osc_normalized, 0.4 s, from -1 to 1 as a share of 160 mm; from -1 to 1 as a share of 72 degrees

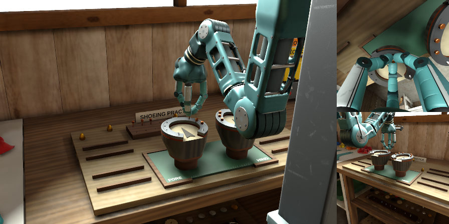R 413 21 1041, 0 0 -100, -90 -43 0, 3, tips 0 -8 152, 9 5 151, -10 6 151. Base. Camera -417 442 1417, 85 -36 -38, -39 -92 0

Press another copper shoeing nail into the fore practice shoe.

[-0.005, -0.002, -0.031, 0.000, 0.000, 0.000, 1.00, 0.000, 0.000, 0.000, 0.000, 0.000, 0.000, 0.000, 0.000, 0.000, 0.000, 0.000, 0.000]
